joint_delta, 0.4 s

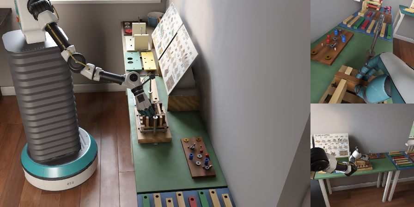R joints 18 41 48 -8 -54 113, 414 -735 111, 41 -21 -89, -34 -94 7, 8, tips 16 36 124, 24 59 125, 6 59 125, -10 43 56, -22 42 51. Torso joints 440. Base. Camera -247 -2023 1195, 38 73 -57, 90 -44 3

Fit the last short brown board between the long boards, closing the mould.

R502500496499502500507t500496500i500504500m500504500r499500500l500500500 B500500500
